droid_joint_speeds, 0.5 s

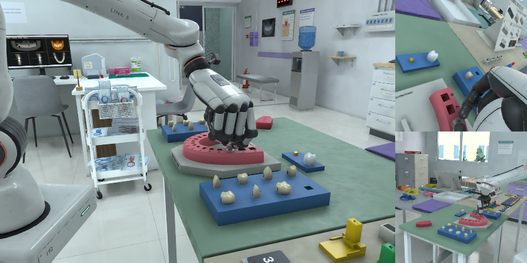R joints -28 1 115 -59 64 69, 561 139 56, 0 0 -100, 80 -60 0, 0, tips 25 51 154, 26 82 157, 10 64 89, -14 61 80, -31 60 73. Torso joints 355. Base. Camera 571 -543 301, -12 95 -28, 99 12 -2

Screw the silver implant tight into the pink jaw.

[-0.04, 0.67, -0.85, -0.25, 1.61, 0.74, 1.00, 0.000, 0.000, 0.000, 0.000, 0.000, 0.000, 0.000, 0.000, 0.000, 0.000, 0.000, 0.000, 0.000, 0.000, 0.000, 0.000, 0.000, 0.000, 0.000]
